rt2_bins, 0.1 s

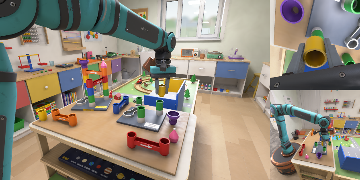R 751 115 913, 0 0 -100, -79 61 0, 35. Camera 221 -291 1151, 62 71 -33, 75 -67 -2

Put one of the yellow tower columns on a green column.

0 128 129 128 128 128 128 198
